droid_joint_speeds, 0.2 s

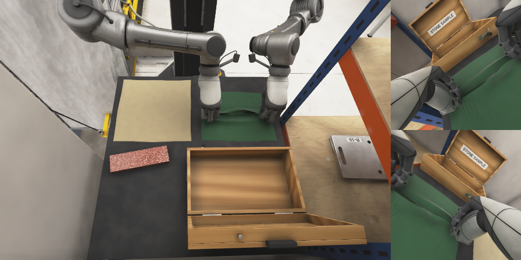R joints 59 31 -76 101 -156 83 -88, 572 -27 815, 5 0 -100, 99 -12 5, 0, tips 18 46 132, 25 60 134, 6 61 134, -11 58 131. L joints 19 29 -42 111 7 -74 47, 595 157 815, 4 -1 -100, -99 13 -4, 0, tips 18 -45 132, 25 -60 134, 6 -61 134, -11 -58 131. Torso joints 770. Base. Camera 953 -161 1473, -44 9 -89, 14 99 3

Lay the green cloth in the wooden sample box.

[0.04, 0.02, 0.02, 0.06, 0.04, 0.05, 0.00, 1.00, 0.001, 0.003, 0.005, 0.003, -0.010, 0.000, 0.000, 0.000, 0.000, 0.000, 0.000, 0.000, 0.01, 0.02, 0.02, 0.08, 0.02, -0.08, 0.00, 0.99, 0.000, 0.000, 0.000, 0.000, 0.000, 0.000, 0.000, 0.009, -0.004, 0.000, 0.000, 0.000, 0.001, 0.000, 0.000, 0.00]
